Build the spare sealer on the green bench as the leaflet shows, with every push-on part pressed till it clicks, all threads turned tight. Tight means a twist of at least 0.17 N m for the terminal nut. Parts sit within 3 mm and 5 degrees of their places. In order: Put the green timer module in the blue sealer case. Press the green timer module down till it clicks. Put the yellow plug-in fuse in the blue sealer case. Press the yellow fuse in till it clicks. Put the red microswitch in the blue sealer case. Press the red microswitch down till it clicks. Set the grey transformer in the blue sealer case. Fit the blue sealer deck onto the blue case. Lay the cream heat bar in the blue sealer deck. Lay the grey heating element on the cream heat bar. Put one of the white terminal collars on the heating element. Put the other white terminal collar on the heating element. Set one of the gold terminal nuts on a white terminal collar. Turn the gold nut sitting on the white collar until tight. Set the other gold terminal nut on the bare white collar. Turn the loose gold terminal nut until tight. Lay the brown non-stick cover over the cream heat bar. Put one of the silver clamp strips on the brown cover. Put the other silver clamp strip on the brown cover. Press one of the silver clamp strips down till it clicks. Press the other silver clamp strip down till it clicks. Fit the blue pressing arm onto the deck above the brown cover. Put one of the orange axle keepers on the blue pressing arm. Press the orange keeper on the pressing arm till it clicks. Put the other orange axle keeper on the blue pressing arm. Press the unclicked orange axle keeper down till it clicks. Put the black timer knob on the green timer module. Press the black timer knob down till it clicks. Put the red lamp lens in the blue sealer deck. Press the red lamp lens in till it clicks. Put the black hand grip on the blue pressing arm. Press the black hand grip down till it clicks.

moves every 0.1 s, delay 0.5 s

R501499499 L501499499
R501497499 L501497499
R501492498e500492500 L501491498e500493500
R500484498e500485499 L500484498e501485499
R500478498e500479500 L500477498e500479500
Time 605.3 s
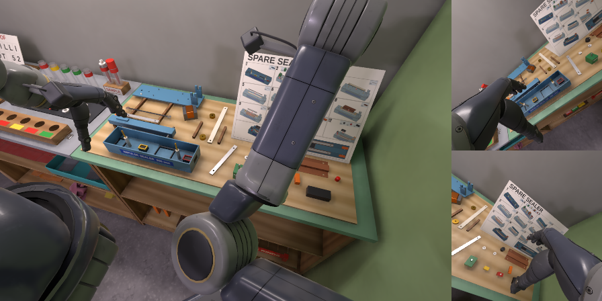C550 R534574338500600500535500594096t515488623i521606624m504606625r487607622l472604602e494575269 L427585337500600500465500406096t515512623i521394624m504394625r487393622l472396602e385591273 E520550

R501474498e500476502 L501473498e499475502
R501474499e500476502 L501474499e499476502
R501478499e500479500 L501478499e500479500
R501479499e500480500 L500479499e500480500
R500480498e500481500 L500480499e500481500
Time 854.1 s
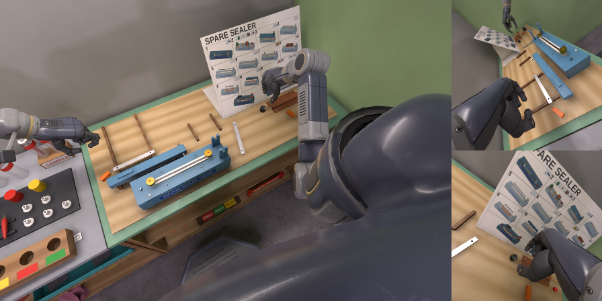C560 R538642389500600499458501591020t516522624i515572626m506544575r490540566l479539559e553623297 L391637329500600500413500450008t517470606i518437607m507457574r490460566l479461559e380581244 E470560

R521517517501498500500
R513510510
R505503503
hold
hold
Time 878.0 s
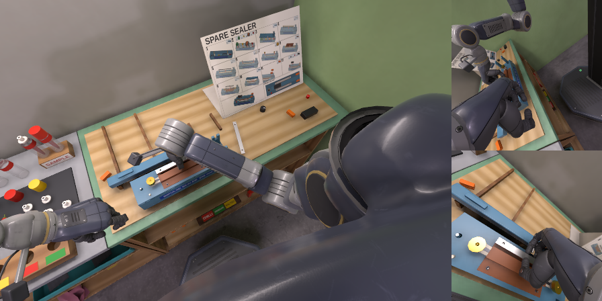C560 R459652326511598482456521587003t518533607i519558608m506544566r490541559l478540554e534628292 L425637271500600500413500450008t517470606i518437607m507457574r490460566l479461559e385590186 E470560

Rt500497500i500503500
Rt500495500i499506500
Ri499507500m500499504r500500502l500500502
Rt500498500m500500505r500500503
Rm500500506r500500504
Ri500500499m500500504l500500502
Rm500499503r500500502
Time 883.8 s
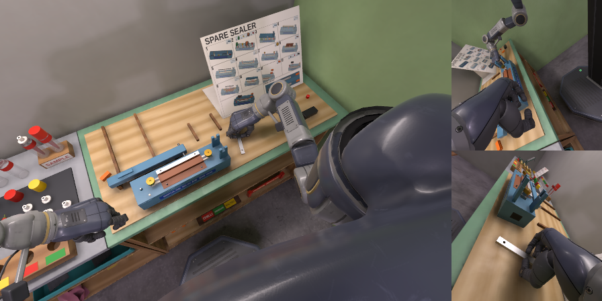C560 R508669360486599497403486481003t517533606i518558608m506544572r490540565l479539558e553624296 L425637271500600500413500450008t517470606i518437607m507457574r490460566l479461559e385590186 E470560

R496446495500503500500e504494510
R488453486500509500500
R478468476500518500500
R468487466499526500500
R463497459499530500500
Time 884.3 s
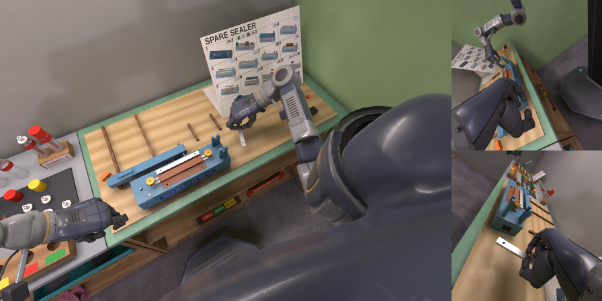C560 R509652360486599497403486481003t517533607i518558608m506544568r490540561l479539555e556622299 L425637271500600500413500450008t517470606i518437607m507457574r490460566l479461559e385590186 E470560

R461499458500531500500
R461499459501532501500
R462499459500532501500
R465503460500531500500
R468509464500529500500e489492443
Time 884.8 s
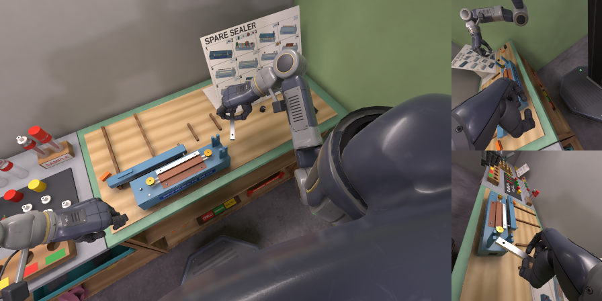C560 R499632351487599501401487506003t517533607i518558608m507544567r490541559l479540554e552626292 L425637270500600500413500450008t517470606i518437607m507457574r490460566l479461559e385590186 E470560

R471516468500526500500
R475526472501523500500
R480532478501518500500
R487530485501511500500
R494523492500506500500
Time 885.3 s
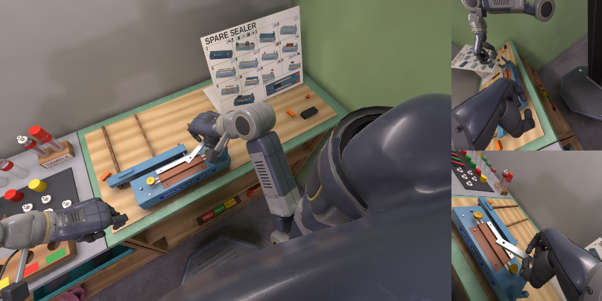C560 R478633329489599508422487561003t517533607i518558608m507544567r490541559l479540554e537631258 L425637271500600500413500450008t517470606i518437607m507457574r490460566l479461559e385590186 E470560

R500512497500503500500
R502503500
hold
hold
hold
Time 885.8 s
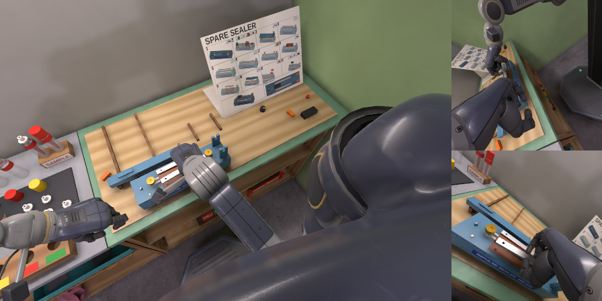C560 R465646316493599512449486585003t517533607i518558608m507544567r490541559l479540554e535624236 L425637271500600500413500450008t517470606i518437607m507457574r490460566l479461559e385590186 E470560

hold
R503500500
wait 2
R502502500498500503500
R502506500496500505500e505500501
R501506500497500504500e505500501
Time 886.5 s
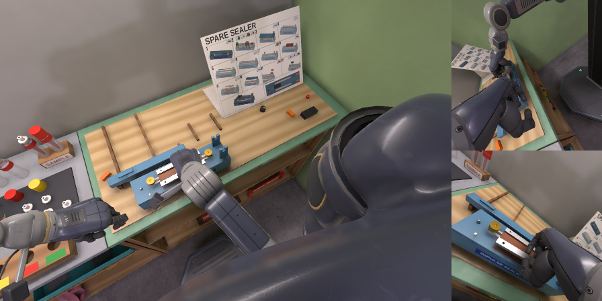C560 R465649315493599512451486586003t517533607i518558608m507544567r490541559l479540554e535623234 L425637271500600500413500450008t517470606i518437607m507457574r490460566l479461559e385590186 E470560

R501505500e502500499
R502504499e501500498
hold
hold
hold
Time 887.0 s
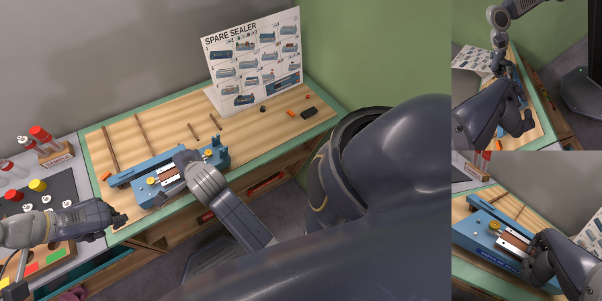C560 R465651315489599509452487587003t517533607i518558608m507544567r490541559l479540554e536623234 L425637271500600500413500450008t517470606i518437607m507457574r490460566l479461559e385590186 E470560

Rt500501499i500498499
Rt501500500i500499500
Rt500498500i500502500
Rt500497501i500503500
Rt499495500i499506500
Ri499506500m500500504r500500502l500499502
Rt500498499m500500505r500500504l500498503
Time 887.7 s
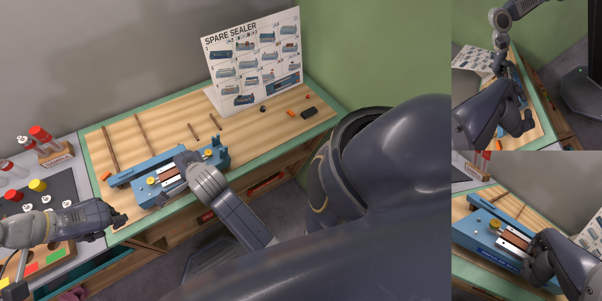C560 R465652315488599508452487587003t517533607i518558608m507544567r490541559l479540554e537623233 L425637271500600500413500450008t517470606i518437607m507457574r490460566l479461559e385590186 E470560

Rm500500506
Rr500500504l501499502
Rm500500503l501500502
R501494499501500501500
R502484498504500501500r499500502
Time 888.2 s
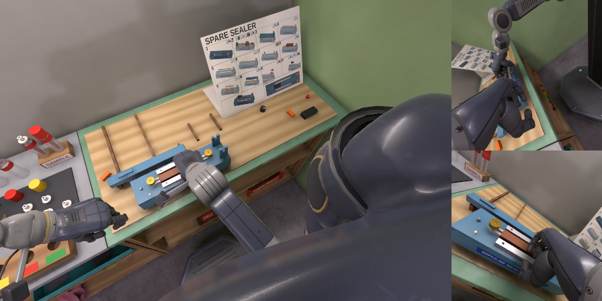C560 R465652315488599508452487587010t517528607i518563608m506544567r490541560l479540554e537623233 L425637271500600500413500450008t517470606i518437607m507457574r490460566l479461559e385590186 E470560

R503481497509501502500l500500501e509493489
R504487495517502504500e520485477
R504495494517501504500e519483475
R502498495l500501501e509490487
hold
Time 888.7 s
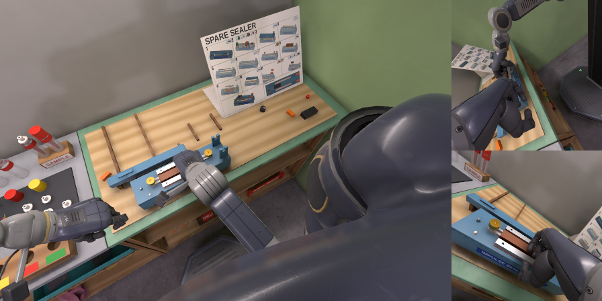C560 R465651315488599509452486587011t517528606i517565608m507543574r491541565l479538558e537623233 L425637271500600500413500450008t517470606i518437607m507457574r490460566l479461559e385590186 E470560

hold
hold
hold
Ri500501500
Rt513507502i500505503m499500502r500499501
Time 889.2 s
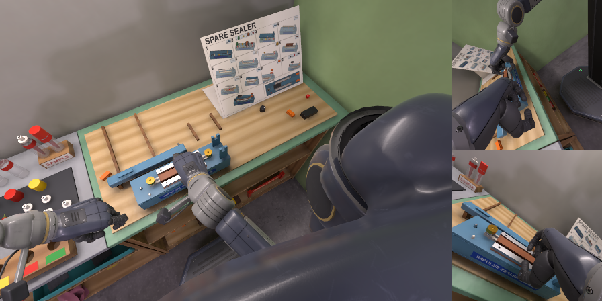C560 R466645314483594530454466582011t517528606i517566608m507543574r490540566l479538559e543617225 L425637271500600500413500450008t517470606i518437607m507457574r490460566l479461559e385590187 E470560

Rt535523500i497535509m498512532r500500517l500499506
Rt546541489i501563500m497555552r497527548l497507529
Rt537554475i508566488m498600531r492579546l489541544
Rt510556467i509540485m500599496r493598517l479573527
Rt490541473i508513491r496576488l482572501
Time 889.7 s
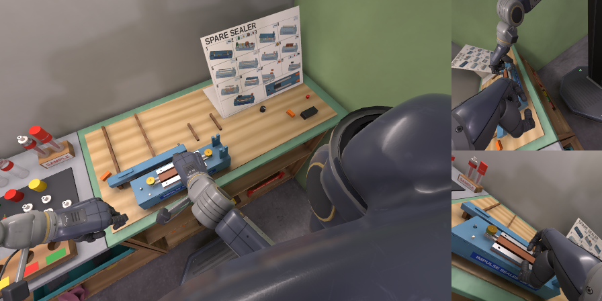C560 R466646314483594530454466582011t517528606i517566608m507543574r490540567l479539560e543617225 L425637271500600500413500450008t517470606i518437607m507457574r490460566l479461559e385590186 E470560

Rt487521486i504506494m501512492l492538490
Rt496501501i499494506m500493506r500510492l499513491
Rt498486510i492465522m499453521r501482511l501496503
Rt490471514i490430527m500412500r504430513l507462510
Rt477460509i494420515m502408464r507404480l516429491
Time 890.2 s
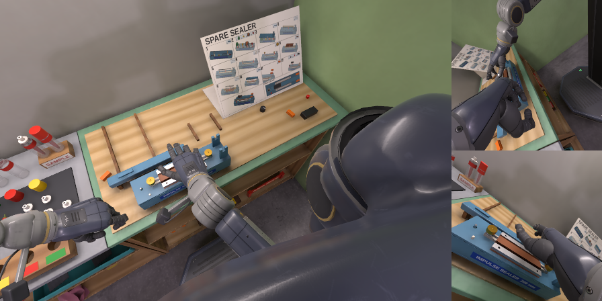C560 R466646314484594530454466582033t569592581i523638603m504643612r483622615l463590605e543617225 L425637271500600500413500450008t517470606i518437607m507457574r490460566l479461559e385590186 E470560

Rt467455497i499445503m502441453r506424454l516434468
Rt475470494i502473497m502481467r504467452l518465459
Rt485482495i501493499l508493475
Ri500498500m500499494r500500492l502499491
R500500502t499498499i500497499m500500495r500500497l501500495
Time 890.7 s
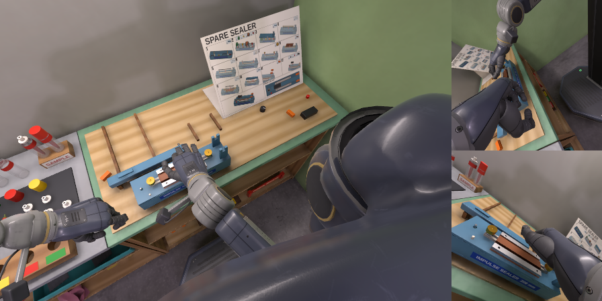C560 R466646314484594530454466582000t552585587i516592627m504581622r485595620l462592603e543617225 L425637271500600500413500450008t517470606i518437607m507457574r490460566l479461559e385590186 E470560

R495500511t498498499i500497499m500500496l500500496
R489501521t498498499i501496499
R486501524t498498499
R488501522
R494503513i500499500
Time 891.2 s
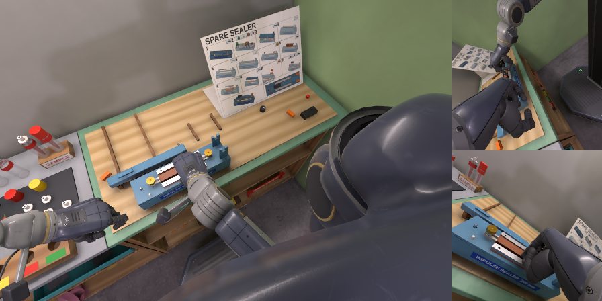C560 R466646314483594530454466582000t523547582i517552626m506544577r490540567l478539563e543617225 L425637271500600500413500450008t517470606i518437607m507457574r490460566l479461559e385590186 E470560

R499505503
R501508498
R502510498
R502512498
R502516497
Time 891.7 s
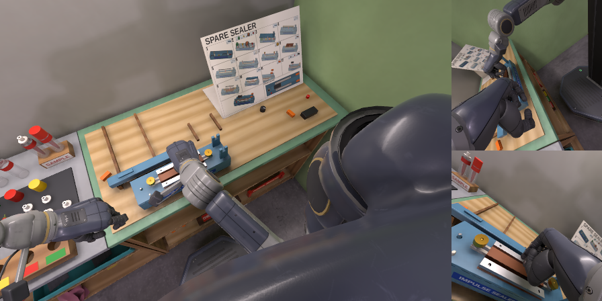C560 R460647325484594530454466582000t521544580i518548625m506544575r490540566l478538559e539625238 L425637271500600500413500450008t517470606i518437607m507457574r490460566l479461559e385590186 E470560

R502518498i500501500
R502519498
Ri500499500
R501518500
R501510501497500497500
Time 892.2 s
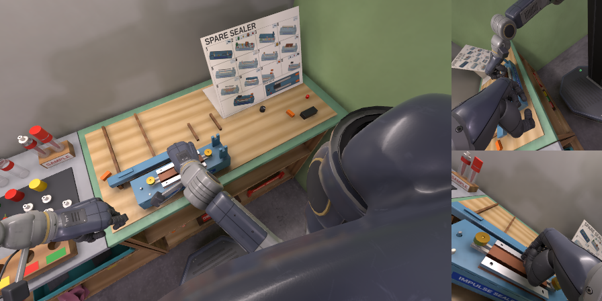C560 R459649325482593531455464582000t521544580i517548625m506544575r490540566l478538559e539625238 L425637271500600500413500450008t517470606i518437607m507457574r490460566l479461559e385590187 E470560

R501502503
R500495504i500497499
R502489501i500497499
R508490489
R514496477i500499500
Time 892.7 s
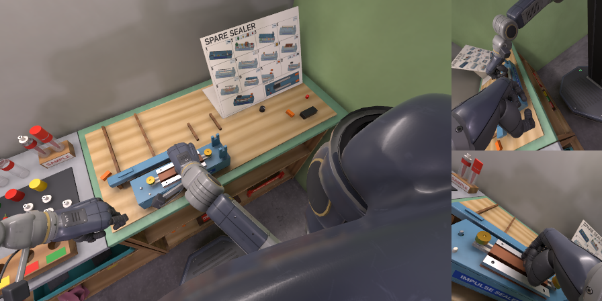C560 R459649325481593532455463581000t521544580i517550625m506544575r490540566l478538559e539624237 L425637271500600500413500450008t517470606i518437607m507457574r490460566l479461559e385590187 E470560

R515499474i500501500
R514500477
R509504487
R503506497i500502501
R501509500i500502501
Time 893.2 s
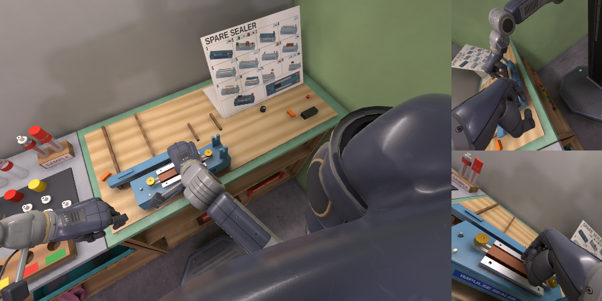C560 R461646321483594530454466582000t521544580i517547624m506544575r490540566l478538559e540624236 L425637271500600500413500450008t517470606i518437607m507457574r490460566l479461559e385590186 E470560

R502511499
R502512497
R502516496i499501500
R502519497
R501519498
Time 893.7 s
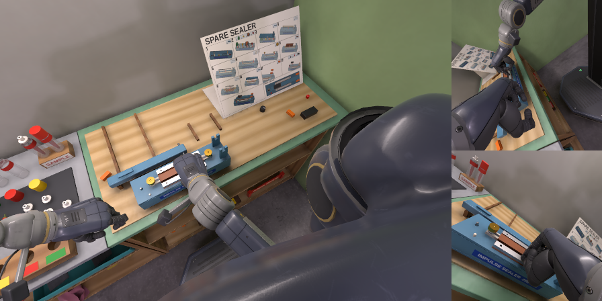C560 R465648314483594530454466582000t521544580i518546624m506544575r490540566l478538559e544617225 L425637271500600500413500450008t517470606i518437607m507457574r490460566l479461559e385590186 E470560

R501520499i500498499
R501518500i501494498
R501511502i501493498
R500503503i501492497
R500495504i501494498
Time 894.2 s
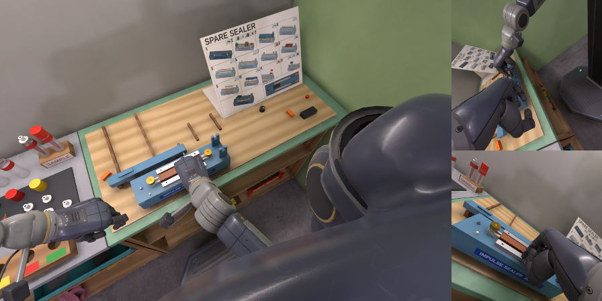C560 R465649314481593532455463581000t521544580i517551625m506544575r490540566l478538559e544615224 L425637271500600500413500450008t517470606i518437607m507457574r490460566l479461559e385590187 E470560

R501489502
R501489500
Ri500502501
hold
Ri500502501
